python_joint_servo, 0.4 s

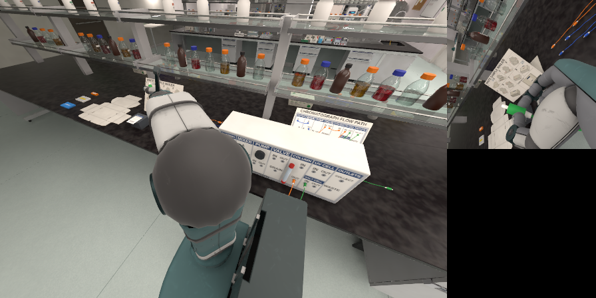R joints 39 -13 124 -3 120, 489 -321 1332, 99 -13 5, -8 -82 -56, 1, tips 17 35 106, 18 56 108, 6 46 62. Torso joints 642. Base. Head -66 46. Camera -28 99 1595, 29 -64 -72, -91 -41 0
arm.servo_j([0.682, -0.228, 2.159, -0.059, 2.099])
arm.gripper.move(0.001)
arm.move_thumb(0.017, 0.035, 0.106)
arm.move_index(0.018, 0.056, 0.108)
arm.move_middle(0.006, 0.046, 0.062)
torso.move(0.642)
base.move(0.000, 0.000, 0.000)
head.move(-1.149, 0.798)

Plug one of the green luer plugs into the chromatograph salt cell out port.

arm.servo_j([0.678, -0.224, 2.157, -0.059, 2.099])
arm.gripper.move(0.000)
arm.move_thumb(0.019, 0.043, 0.102)
arm.move_index(0.021, 0.048, 0.103)
base.move(-0.097, 0.000, 0.001)
head.move(-1.147, 0.798)
